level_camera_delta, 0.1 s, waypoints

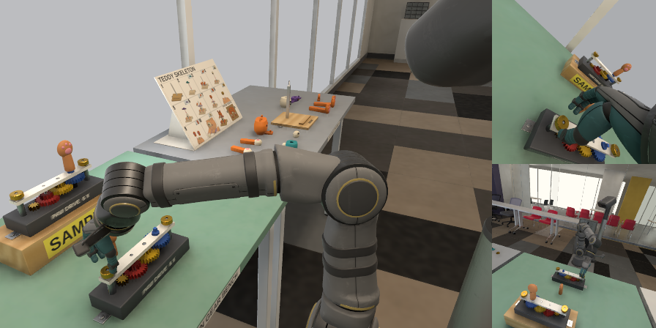R -255 439 493, 0 100 1, -75 -1 67, 38, tips 12 14 104, 20 65 106, 5 65 106. Base. Camera 548, 0 44 90, 100 0 0

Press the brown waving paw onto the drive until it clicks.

R486483541510477521516t500492500i500508500m500508500 B500500500
